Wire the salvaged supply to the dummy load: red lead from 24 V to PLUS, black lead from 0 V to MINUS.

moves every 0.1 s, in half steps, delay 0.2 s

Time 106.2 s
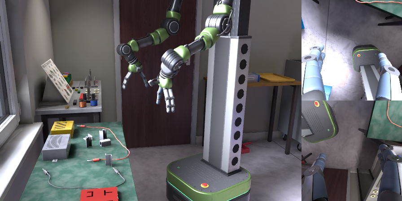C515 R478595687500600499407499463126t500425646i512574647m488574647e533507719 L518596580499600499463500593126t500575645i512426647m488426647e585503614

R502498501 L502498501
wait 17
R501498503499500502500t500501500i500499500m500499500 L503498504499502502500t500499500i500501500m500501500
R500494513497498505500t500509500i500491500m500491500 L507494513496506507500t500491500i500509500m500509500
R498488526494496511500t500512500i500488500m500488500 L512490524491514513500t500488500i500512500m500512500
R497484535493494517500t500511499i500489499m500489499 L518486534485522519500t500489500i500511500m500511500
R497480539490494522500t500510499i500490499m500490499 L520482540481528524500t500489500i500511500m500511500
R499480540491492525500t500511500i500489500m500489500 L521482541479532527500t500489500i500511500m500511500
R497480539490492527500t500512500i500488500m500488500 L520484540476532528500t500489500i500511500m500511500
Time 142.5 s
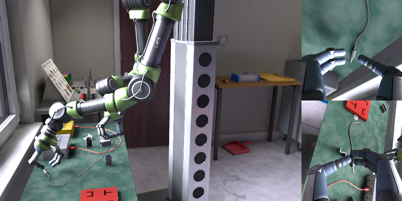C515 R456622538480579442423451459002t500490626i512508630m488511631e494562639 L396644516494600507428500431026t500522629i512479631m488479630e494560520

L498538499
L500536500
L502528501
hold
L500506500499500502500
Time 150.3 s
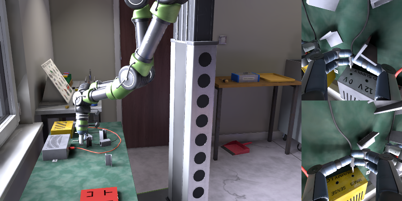C515 R410648619502591458522459412002t500490626i512508630m488511631e495564622 L414648591487591539509540409002t500509626i512491630m488489631e485554542

R485498496 L485498496
R482496497 L485498496
R482496497 L482496497
R483498495 L485496496
R486498496 L488496497
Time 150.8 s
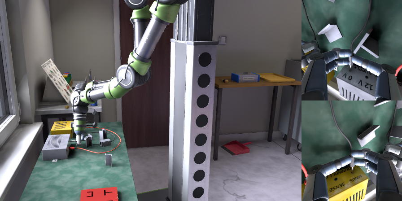C515 R406648619505591459522459412002t500490626i512508630m488511631e490564623 L411647590486591539510540409002t500509626i512491630m488489631e483552543

hold
hold
hold
R493498496 L492498498
R490498497 L488498497
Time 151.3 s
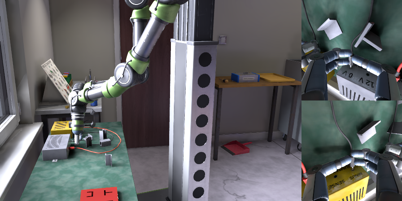C515 R404648618505591459522459411002t500490626i512508630m488511631e488564623 L409647590486591538510540409002t500509626i512491630m488489631e481551544

R488496497 L483498495
R488496497 L479498494
R485496496 L477496494
R481496495 L475494493
R474496495 L475494493
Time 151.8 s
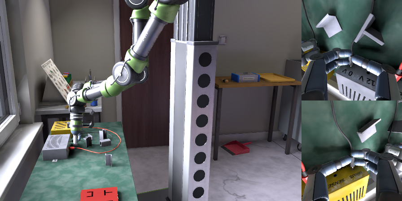C515 R403647618505591459522459411002t500490626i512508630m488511631e487564623 L407647590486591539510540409002t500509626i512491630m488488631e478550544

R470496494 L477496494
R467494493
R466494495
R476496496 L483496495501500502500
R478496496
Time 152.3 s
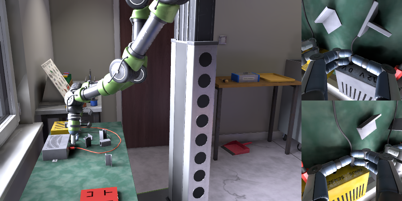C515 R401647618505591459522459411002t500490626i512508630m488511631e484564623 L405647589486591538510540409002t500509626i512491630m488488631e475547546

hold
hold
R490498499 L492496498
R500498500 L500498500
R504500501 L504498501
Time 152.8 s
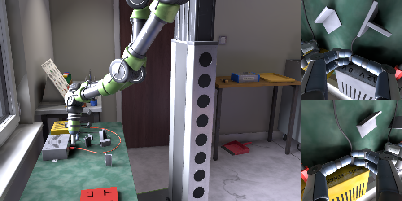C515 R400647618506591459522459411002t500490626i512508630m488511631e483564623 L405647589486591539510540409002t500509626i512491630m488488631e475547545

R508500502 L506500502
hold
hold
hold
R505484505t500516489i500486491 L507484496
R506468510502500501500t500510494i500492494m500489493 L509466490t500490493i500508494m500511492
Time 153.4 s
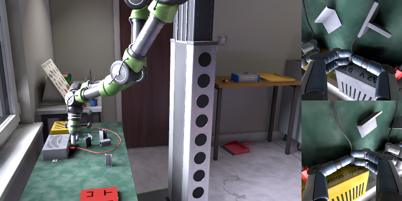C515 R400647618505591459522459411002t500490626i512508630m488511631e484564623 L405647589485591539510540409002t500509626i512491630m488489631e477549545

R505442512504502507500t500498500i500503498m500501497 L512436487502498509500t500502500i500497499m500500497
R507416514509502515500t500489503i500511500m500509499 L517404482506496518500t500511503i500489500m500492499
R509410521510504523500t500485505i500515503m500513502 L540398467511496530500t500516506i500485503m500486503
R506418531513506528500 L559404449513494537500m500490502
R504430549517506531500m500504501 L573418436516494541500
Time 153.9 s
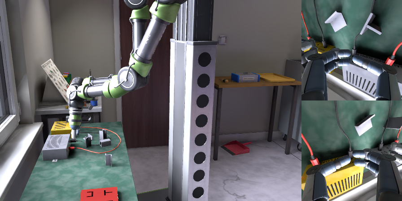C515 R401638620500592462523463410011t500485628i512513629m488514629e489564623 L406637588480589540509542410011t500514627i512486629m488486629e485554540

R503442561516506533500 L573430434515492543500
R505454559515506531500 L564446446515494539500
R504466547514506526500 L548460461512494534500
R503480528 L528476479
R500490515 L513488489505498512500
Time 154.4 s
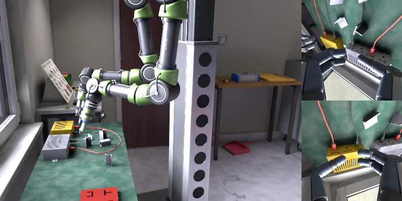C515 R401625630479594472526477406025t500478629i512521631m488521631e502562621 L419622576455576547500552415025t500522630i512479631m488479630e515564522

L505496497
L502500499
hold
hold
hold
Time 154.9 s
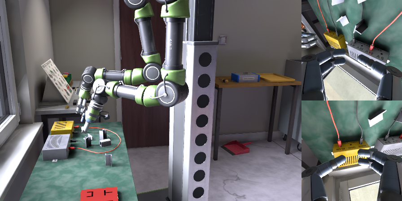C515 R401624633474593475525481405025t500478629i512521631m488521631e506562621 L421620574450571548497555416026t500522630i512479631m488479630e523564517

hold
hold
hold
hold
hold
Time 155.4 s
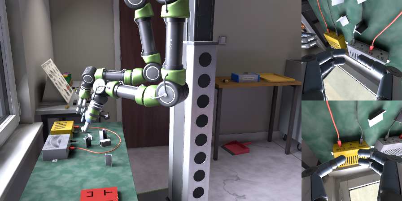C515 R401624633474593475525481405025t500478629i512521631m488521631e506562621 L421620574449571548497555416026t500522630i512479631m488479630e523564517

hold
hold
hold
hold
hold
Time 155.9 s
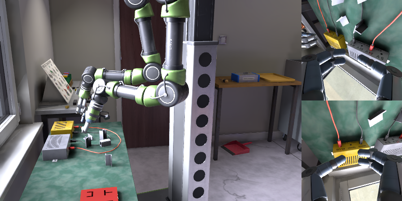C515 R401624633474593475525481405025t500478629i512521631m488521631e506562621 L421620574450571548497555416026t500522630i512479631m488479630e523564517

done
